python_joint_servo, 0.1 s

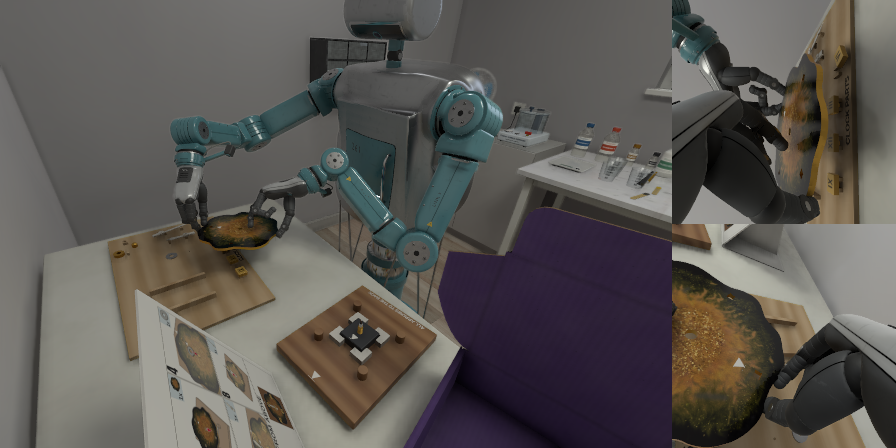R joints 66 26 -50 83 67 -71 -5, 580 -85 894, -10 9 -99, 66 75 0, 3, tips 15 34 123, 15 62 124, 6 44 70. L joints 29 7 -56 126 -25 -86 -1, 462 15 900, 58 31 -75, -68 69 -24, 36, tips 15 -11 124, 15 -81 125, 6 -44 74. Torso joints 262. Base. Camera 722 621 1288, -53 -68 -50, -81 59 5
right.servo_j([1.147, 0.445, -0.864, 1.451, 1.166, -1.244, -0.086])
right.gripper.move(0.003)
right.move_thumb(0.015, 0.034, 0.123)
right.move_index(0.015, 0.062, 0.124)
right.move_middle(0.006, 0.044, 0.070)
left.servo_j([0.498, 0.123, -0.982, 2.192, -0.443, -1.495, -0.011])
left.gripper.move(0.036)
left.move_thumb(0.015, -0.011, 0.124)
left.move_index(0.015, -0.081, 0.125)
left.move_middle(0.006, -0.044, 0.074)
torso.move(0.262)
base.move(0.000, 0.000, 0.000)

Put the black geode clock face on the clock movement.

right.servo_j([1.146, 0.448, -0.865, 1.459, 1.218, -1.264, -0.166])
right.gripper.move(0.007)
right.move_thumb(0.016, 0.030, 0.124)
right.move_index(0.015, 0.064, 0.124)
right.move_middle(0.006, 0.044, 0.068)
left.servo_j([0.479, 0.052, -1.030, 2.170, -0.560, -1.568, 0.018])
left.gripper.move(0.021)
left.move_thumb(0.016, -0.026, 0.123)
